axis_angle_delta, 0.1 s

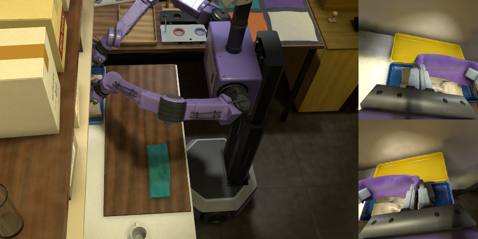R 684 -128 86, 71 19 -68, 13 -98 -14, 10. L 684 48 86, 71 -19 -67, -14 -98 13, 5. Base. Camera 452 1223 1540, -10 -58 -81, -99 9 6

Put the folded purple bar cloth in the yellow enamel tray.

right position: 4.4 -0.1 -0.8; rotation: -0.18 -0.98 -0.04 1.1; gripper: 0.7
left position: 4.4 -0.1 -0.7; rotation: -0.14 -0.99 0.00 1.0; gripper: 0.5
